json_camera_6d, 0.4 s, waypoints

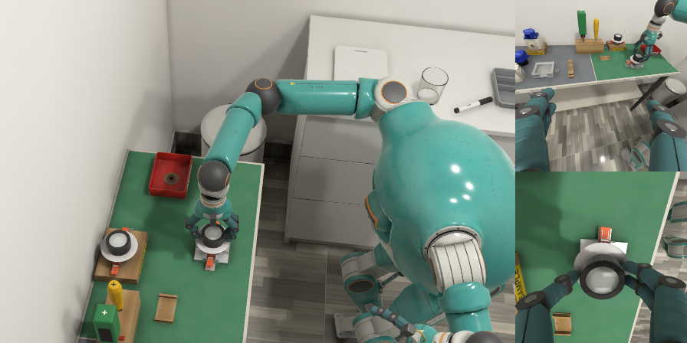R -113 156 1722, -6 62 78, 100 0 8, 62, tips 0 -41 146, 12 39 146, -12 39 147. L 220 343 1365, -79 9 60, 33 -76 56, 126, tips 0 75 145, 12 -74 147, -12 -74 147. Base. Camera 2305, 6 -61 -79
{"right": {"position": [-0.113, 0.156, 1.722], "rotation": [-0.048, -0.784, 0.618, 0.997, 0.001, 0.079], "gripper": 0.062, "thumb": [0.000, -0.041, 0.146], "index": [0.012, 0.039, 0.146], "middle": [-0.012, 0.039, 0.147]}, "left": {"position": [0.220, 0.343, 1.365], "rotation": [-0.509, -0.642, -0.574, 0.334, -0.761, 0.556], "gripper": 0.126, "thumb": [0.000, 0.075, 0.145], "index": [0.012, -0.074, 0.147], "middle": [-0.012, -0.074, 0.147]}, "base": [0.000, 0.000, 0.000]}

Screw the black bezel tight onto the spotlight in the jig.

{"right": {"position": [-0.112, 0.157, 1.722], "rotation": [-0.715, -0.573, 0.401, 0.697, -0.537, 0.475], "gripper": 0.036, "thumb": [0.000, -0.014, 0.140], "index": [0.012, 0.018, 0.143], "middle": [-0.012, 0.019, 0.143]}, "left": {"position": [0.220, 0.342, 1.365], "rotation": [-0.511, -0.642, -0.572, 0.334, -0.761, 0.556], "gripper": 0.126, "thumb": [0.000, 0.075, 0.145], "index": [0.012, -0.074, 0.147], "middle": [-0.012, -0.074, 0.147]}, "base": [-0.001, 0.000, 0.000]}
